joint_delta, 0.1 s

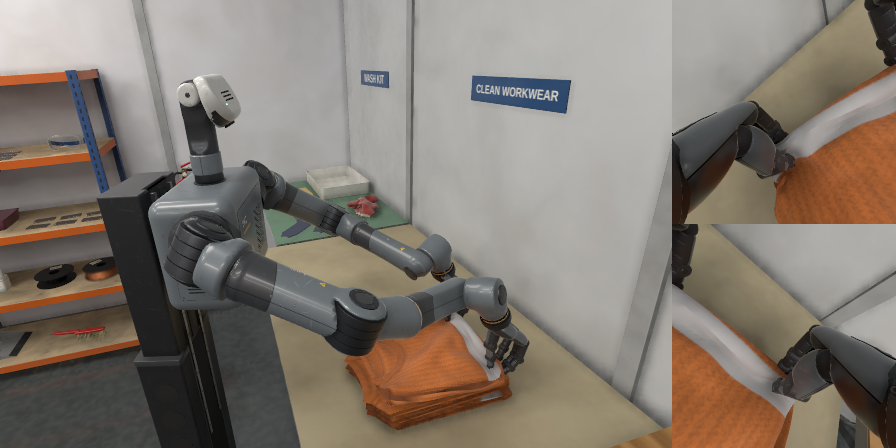R joints 63 28 -74 64 57 -55 38, 687 -56 84, -21 -7 -97, 93 29 -22, 6, tips 16 30 125, 24 52 125, 6 54 126, -13 48 121. L joints 43 36 -56 87 34 -77 71, 626 131 84, -22 -6 -97, -93 -28 23, 8, tips 16 -33 124, 24 -56 126, 6 -59 124, -13 -53 122. Torso joints 733. Base. Camera 358 -856 791, -4 92 -38, 100 2 -6

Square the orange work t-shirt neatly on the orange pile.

R496509502513488509509494t502520494i499489496m500494497r500499500 L497506498511483506505492t502485496i499510496m500501500r500502499 B500500500
